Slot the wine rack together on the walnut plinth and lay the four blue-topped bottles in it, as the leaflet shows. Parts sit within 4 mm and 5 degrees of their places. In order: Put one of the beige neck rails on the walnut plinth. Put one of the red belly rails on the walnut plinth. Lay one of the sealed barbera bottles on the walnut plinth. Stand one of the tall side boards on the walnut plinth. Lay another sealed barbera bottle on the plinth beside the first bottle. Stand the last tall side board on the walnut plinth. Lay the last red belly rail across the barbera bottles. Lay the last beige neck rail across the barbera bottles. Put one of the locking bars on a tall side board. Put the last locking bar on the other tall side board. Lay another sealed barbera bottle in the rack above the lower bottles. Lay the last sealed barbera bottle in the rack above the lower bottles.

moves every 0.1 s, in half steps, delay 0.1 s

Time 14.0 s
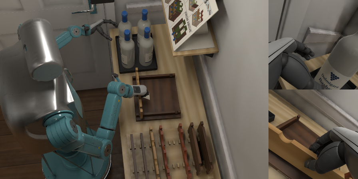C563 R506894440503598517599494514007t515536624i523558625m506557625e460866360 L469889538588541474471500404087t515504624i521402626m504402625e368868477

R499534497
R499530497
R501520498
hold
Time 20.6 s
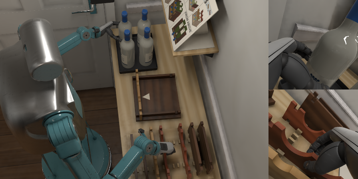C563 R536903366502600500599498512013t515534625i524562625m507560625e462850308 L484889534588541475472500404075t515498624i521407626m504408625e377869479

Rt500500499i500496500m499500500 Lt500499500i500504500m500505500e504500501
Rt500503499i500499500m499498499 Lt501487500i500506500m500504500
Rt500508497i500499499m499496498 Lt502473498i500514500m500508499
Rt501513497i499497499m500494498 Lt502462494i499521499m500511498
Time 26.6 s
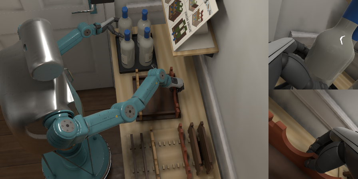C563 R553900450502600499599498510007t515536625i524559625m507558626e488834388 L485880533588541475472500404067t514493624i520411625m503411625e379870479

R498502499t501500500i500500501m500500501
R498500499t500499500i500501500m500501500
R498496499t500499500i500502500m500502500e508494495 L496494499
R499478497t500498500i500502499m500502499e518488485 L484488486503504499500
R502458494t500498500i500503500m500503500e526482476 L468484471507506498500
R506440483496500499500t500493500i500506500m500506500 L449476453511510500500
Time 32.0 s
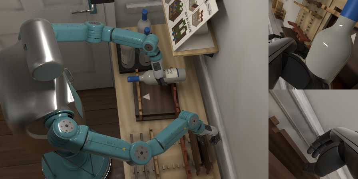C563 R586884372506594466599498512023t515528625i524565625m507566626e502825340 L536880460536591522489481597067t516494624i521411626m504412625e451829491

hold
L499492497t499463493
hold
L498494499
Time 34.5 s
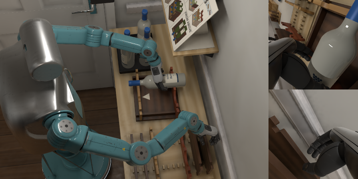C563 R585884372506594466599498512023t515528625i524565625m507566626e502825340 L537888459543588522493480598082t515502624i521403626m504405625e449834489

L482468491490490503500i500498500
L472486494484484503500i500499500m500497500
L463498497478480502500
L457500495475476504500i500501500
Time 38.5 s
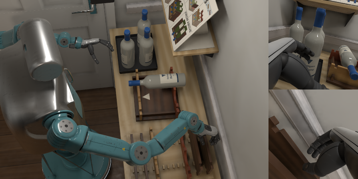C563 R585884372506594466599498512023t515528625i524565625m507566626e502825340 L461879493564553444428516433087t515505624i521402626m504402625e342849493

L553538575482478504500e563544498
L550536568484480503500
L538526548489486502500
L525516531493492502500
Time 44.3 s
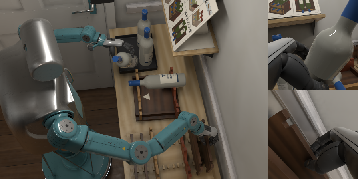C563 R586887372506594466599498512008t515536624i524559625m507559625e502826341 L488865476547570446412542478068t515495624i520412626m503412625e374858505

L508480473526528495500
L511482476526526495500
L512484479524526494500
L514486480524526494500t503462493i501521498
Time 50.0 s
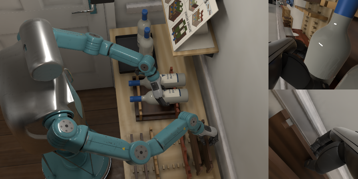C563 R585886372506594466599498512008t515536624i524558625m506558625e502826341 L539893437553584509493494600068t516495624i522411625m504412625e449839481

L499498502t500501500i500498500m500498500
R499494502 L497494501t500501500i500498500m500497500
R499480508 L498478499t500505500i500494500m500494500
R496460516 L498460499t499506500i499494500
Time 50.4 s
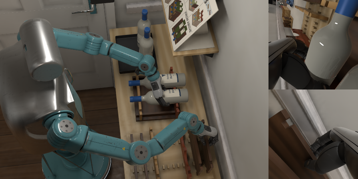C563 R585886372506594466599498512008t515536624i524558625m506558625e502826341 L539892437553584509493494600073t516497624i522409625m504409625e449839481

R492438527500498500500 L495448502497498501500t499503500i499497500m500498500
R486420537500496500500e512468496 L487446506493494502500t499503500i499497500m500498500
R479414550500490500500e512464496 L472460517487488501500t499503500m500497500
R470418557500486500500 L457476531482484502500t500502500i500499500
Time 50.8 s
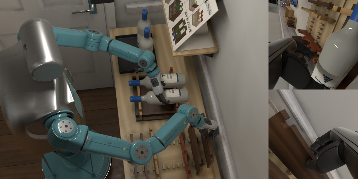C563 R584875378506594466599498513008t515536624i524558625m506558625e504822341 L538882437553585508491496600084t516502624i521403625m504405625e448837486

R461426564500480500500 L446486542476480502500
R455434569500476500500 L440486546471478502500
R449448573499470502500 L438484547471476504500
R444462575499466502500 L439484548471476502500
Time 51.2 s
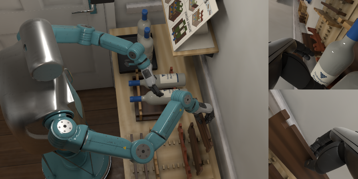C563 R577859391512594467596497527008t515536624i524558625m506558625e505817340 L527878445551586502477512597087t515504624i521402626m504402625e436844499

R441474572500466500500 L442488547471476502500
R442482570500466500500e502494507 L445488546471476502500
R443486568500464500500e503494510 L449488545471476502500
R443486568500464500500e502496511 L452490544471476502500
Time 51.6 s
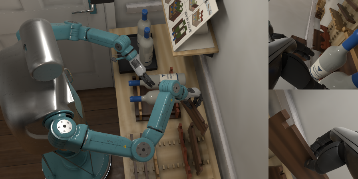C563 R565853407520594471586498551008t515536624i524558625m506558625e506816342 L515875455550586492460531586087t515504624i521402626m504402625e418849509

R443488566500464500500 L457494542471476502500
R443488566500466500500 L462496539471476502500
R443488566499466502500 L466498539471476502500
R443486566499464502500 L469498538471476502500
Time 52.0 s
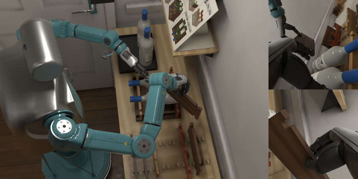C563 R553850422527593477570498572008t515536624i524558625m506558625e506816345 L505873464550585483445547569087t515504624i521402626m504402625e402851514

R443486568502464501500 L473500537473476503500
R443488568502464501500 L479502535474476501500
R444488564500464500500 L481504534472476500500
R445488567500464500500e502490535 L483504534471476502500
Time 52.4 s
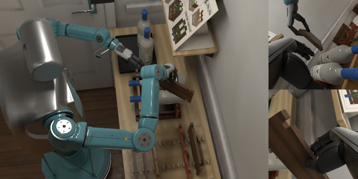C563 R541848437532594485549498587008t515536624i524558625m506558625e506816352 L499873472553581475433558547087t515504624i521402626m504402625e390851515

R449496568500466500500 L483504534471474502500
R456506571500466500500 L484504532472474500500
R465520577500464500500 L483504530474476501500
R474534580502464501500 L484504530473476503500
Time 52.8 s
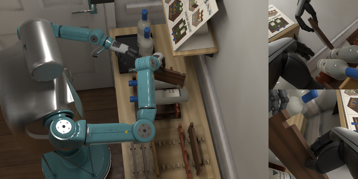C563 R530847452535594493524498597008t515536624i524558625m506558625e506815361 L496873479557576469426564521087t515504624i521402626m504402625e381853513

R484550582502466501500 L484506532471476502500
R491558580500468500500 L484506532472474500500
R495562566501474498500 L484504532472474500500
R497560548503482499500 L484504532472476500500
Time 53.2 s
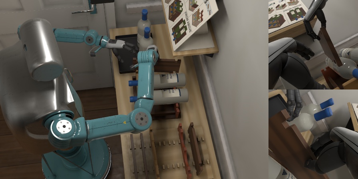C563 R527857470535594502499499600008t515536624i524558625m506558625e502818374 L493874485562570464424565493087t515504624i521402626m504402625e373856508

R499550525502490501500 L484504532473476503500
R500536511500496500500 L482504532473474503500
R501518503 L482504532472474500500
R498506499 L484506532472476500500
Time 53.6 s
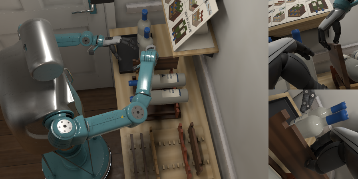C563 R526868477535594505490498599008t515536624i524558625m506558625e498822381 L489875492568563462427559467087t515504624i521402626m504402625e368861497

L489508536473476503500
L491510541473474503500
L494512545471474502500
L499514549471476502500
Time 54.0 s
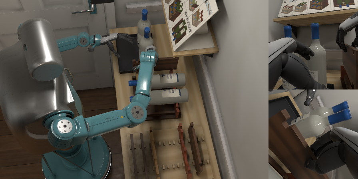C563 R526869477535594505490498599008t515536624i524558625m506558625e498823381 L487876500574556463434549442087t515504624i521402626m504402625e366865485

L503516555472476500500
L505520560472476500500
L510522564471476502500e537512486
L513524569473476503500e541508498
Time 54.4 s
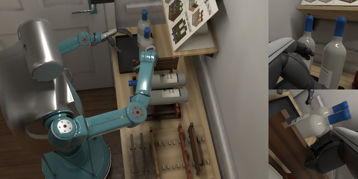C563 R526869477535594505490498599008t515536624i524558625m506558625e498823381 L487879512580549465446533423087t515504624i521402626m504402625e371868478

L517526575473476503500e543504512
L522528579471476502500e552504515
L524530577473476503500e556502517
L524528573475478504500e551498523
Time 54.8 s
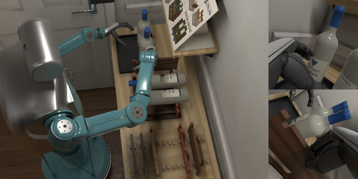C563 R526869477535594505490498599008t515536624i524558625m506558625e498823381 L491885528585543470460514409087t515504624i521402626m504402625e381870481

L517520558482484502500e539496521
L511514538489488500500e528498510
L506508519496494500500e516500502
Rt499511497i499494498 Le507500498
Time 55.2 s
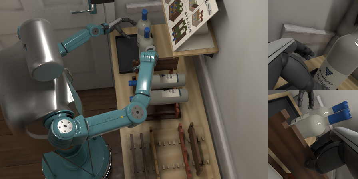C563 R526869477535594505490498599008t515536624i524558625m506558625e498823381 L496889540588540474471501404087t515504624i521402626m504402625e389869485

hold
hold
R501502498499500502500
R501506496
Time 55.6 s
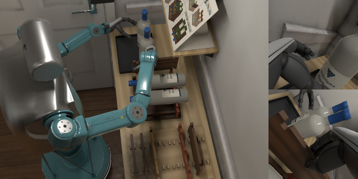C563 R526869477535594505490498599008t514535624i523558625m506558625e498823381 L496890541588541474472500404087t515504624i521402626m504402625e390869485

R501506496497498501500
R501506498
R500512500500500500500
R500522500
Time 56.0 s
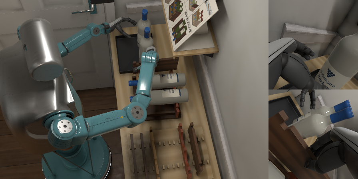C563 R527870476534594504489499599008t514535625i523558625m506558625e498823381 L496890541588541475472500404087t515504624i521402626m504402625e390869485

R500528500
R500528500
R500524500
R501528496t502511496m500495498
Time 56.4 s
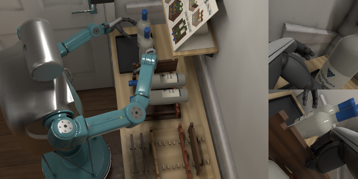C563 R526875476534594505489498599007t514535624i523557625m506558625e497825381 L496889541588541475472500404087t515504624i521402626m504402625e390869485

hold
R501512498
hold
R501508498
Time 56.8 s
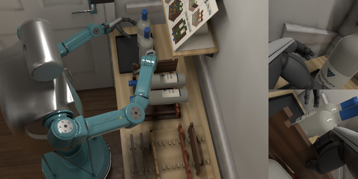C563 R526877476534594505489499599007t513535624i523557625m507558625e496826381 L496890541588541475472500404087t515504624i521402626m504402625e390869485

R501506498t504514496i499494498m499494498
R501496498t504517494i499492497m499492496
R501486498t505518494e507486498
R500478500
R500474500i498492497
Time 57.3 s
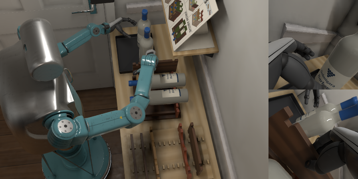C563 R527876476534594505489499599007t514535624i524557625m506557625e497825381 L496890541588541475472500404087t515504624i521402626m504402625e390869485

hold
R500494500
hold
hold
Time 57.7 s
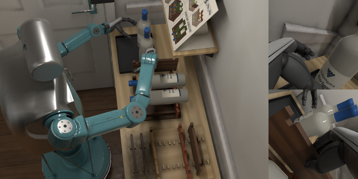C563 R527873476534594505489499599007t515536624i523558625m506557625e497824381 L496890541588541475472500404087t515504624i521402626m504402625e390869485

R500494500498500499500
R500492500496498499500
R500496500
R500504500
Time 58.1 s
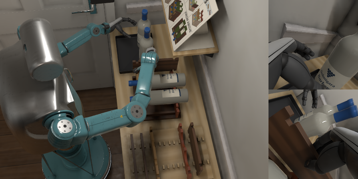C563 R527872476534594503489501599007t515536624i523558625m506557625e498823382 L496890541588541475472500404087t515504624i521402626m504402625e390869485

R500514500
R500522500
R500526500
R499528502
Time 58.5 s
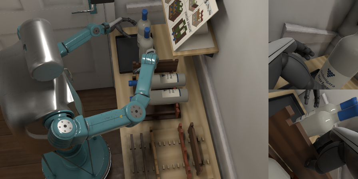C563 R527876476534594503489501599007t515536624i523558625m506557625e497824382 L496890541588541475472500404087t515504624i521402626m504402625e390869485

R498526499
R500520500
R500510500
hold
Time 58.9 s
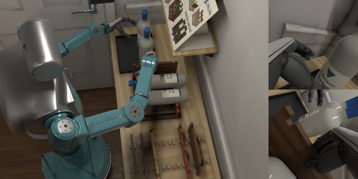C563 R527881476534594503488501599007t515536624i523558625m506557625e495827383 L496890541588541475472500404087t515504624i521402626m504402625e390869485

hold
Rt502509497i499495498m500496498 L500500500
Rt501500500i500499500m500499500
R500500500t500499500i500501500m500501500
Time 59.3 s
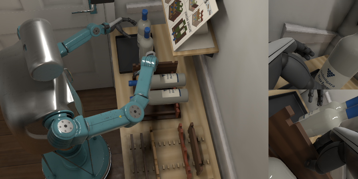C563 R527881476534594503488501599008t514535624i523558625m506558625e495827383 L496889541588541475472500404087t515504624i521402626m504402625e390869485

R500496500t500499500i500502500m500502500
R500480500t500499500i500503500m500503500
R501462498t500498500i500503500m500503500
R501452498500504500500t500494500i500505500m500505500
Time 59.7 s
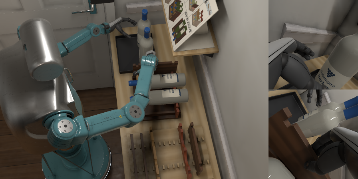C563 R527878476534594503489501599013t514533624i523561625m506560625e496826382 L496890541588541475472500404087t515504624i521402626m504402625e390869485

R502452494500510500500t501495500m500505500
R504464489500518500500i500503500
R506474483502526501500
R507478481500530500500
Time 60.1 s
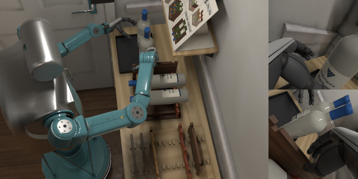C563 R527870474535594500498500600022t515528624i523565625m506565625e498823380 L496890541588541474472500404087t515504624i521402626m504402625e390869485

R508480478501534498500
R510480474501536498500e509492486
R511482466500536500500
R517486453500536500500
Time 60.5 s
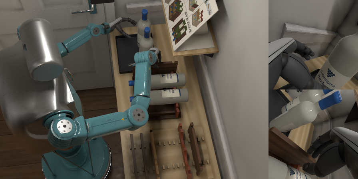C563 R529865469534594492523500597023t515528624i523565625m506566625e500822377 L496890541588541475472500404087t515504624i521402626m504402625e390869485

R522492442500536500500
R527498427500534500500
R533504416500534500500
R537508407500532500500
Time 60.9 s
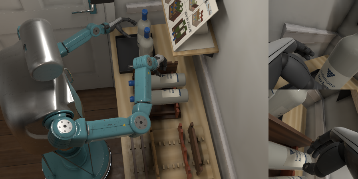C563 R534864454531594484548499588023t515528624i523565625m506566625e502823370 L496889541588541474472500404087t515504624i521402626m504402625e390869485

R538512405500530500500e509504431
R538514403500528500500
R540514404500526500500
R540514404497526501500
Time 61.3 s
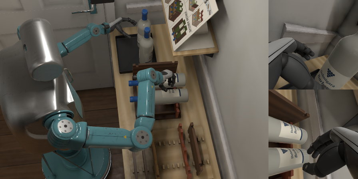C563 R542866434527594478566498575023t515528624i523565625m506566625e503824355 L496889541588541474472500404087t515504624i521402626m504402625e390869485

R538512403497526501500
R538512403500526500500
R538514403500528500500
R542516405500528500500e492494446
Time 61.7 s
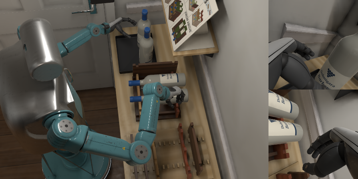C563 R550869412522594473579499561023t515528624i523565625m506566625e502826341 L496890541588541474472500404087t515504624i521402626m504402625e390869485

R543520407500530500500e492494452
R547524409500532500500e489498460
R548528411500532500500e490502471
R552532413500534500500e491504479
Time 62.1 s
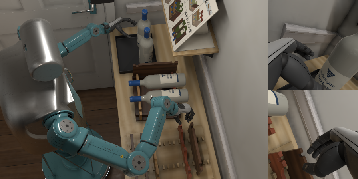C563 R559873392515594469591499541023t515528624i523565625m506566625e500825331 L496889541588541475472500404087t515504624i521402626m504402625e390869485

R552534417500534500500e493506489
R549534425499532497500e497506497
R545532436499528497500
R534530459500518500500
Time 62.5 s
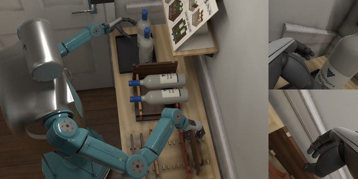C563 R569881375508594466598498518023t515528624i523565625m506566625e498826327 L496890541588541475472500404087t515504624i521402626m504402625e390869485

R522524481500510500500
R511514493
hold
hold
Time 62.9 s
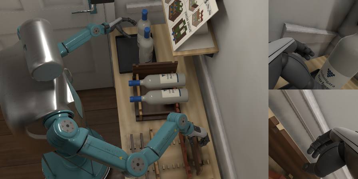C563 R573885371505594466599499511023t515528624i523565625m506566625e499827330 L496890541588541475472500404087t515504624i521402626m504402625e390869485

R499500502
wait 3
R499500502
hold
hold
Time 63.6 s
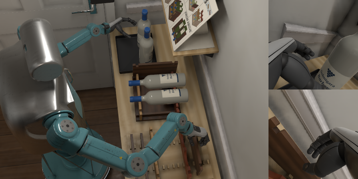C563 R573885371505594466599498511023t515528624i523565625m506566625e499828330 L496889541588541475472500404087t515504624i521402626m504402625e390869485

hold
R503514499
R505528498
R503540499
R501542498t500504500i500498500m500498500
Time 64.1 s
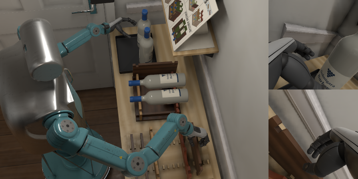C563 R574888371505594466599498512023t515528624i523565625m506566625e498829331 L496889541588541475472500404087t515504624i521402626m504402625e390869485

R498538499t500506500i500496500m500496500
R500528500503498499500
R500516500t500505500i500496500m500496500
R501504498500500500500t500504500i500496500m500496500
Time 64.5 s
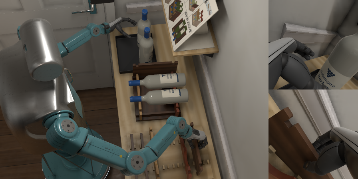C563 R574896371506594466599498512015t515533624i523562625m506562625e497832333 L496890541588541475472500404087t515504624i521402626m504402625e390869485

R500500500t500504500i500496500m500496500
Rt499500500i500495500m500496500
Rt500504499i500499500m500499500
Rt501509497i500498499m500498499
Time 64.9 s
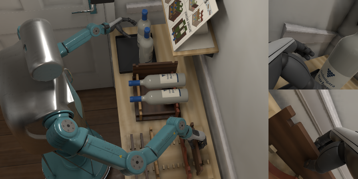C563 R574896371506594466599498512010t515534625i524559626m506559625e497832333 L496890541588541475472500404087t515504624i521402626m504402625e390869485

Rt501514495i499497498m500497498
R500498500i499495498
R500488500i499494498m499494497
R500474500t501511497
